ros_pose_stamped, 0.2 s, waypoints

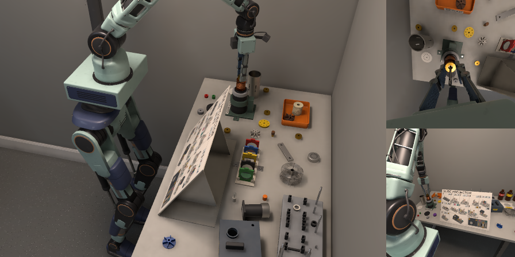R 475 238 189, 1 1 -100, 47 -88 0, 28. Base. Camera 697 -1123 1109, -22 71 -66, 95 30 0
pose: {position: {x: 0.4752, y: 0.2378, z: 0.1891}, orientation: {x: -0.971, y: -0.240, z: -0.004, w: 0.003}}
gripper: {position: 0.0280}
base: {forward: 0.0000, left: 0.0000, turn_left: 0.000}

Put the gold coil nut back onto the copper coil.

pose: {position: {x: 0.4740, y: 0.2384, z: 0.1891}, orientation: {x: -0.971, y: -0.240, z: -0.003, w: 0.003}}
gripper: {position: 0.0000}
base: {forward: 0.0000, left: 0.0002, turn_left: 0.000}
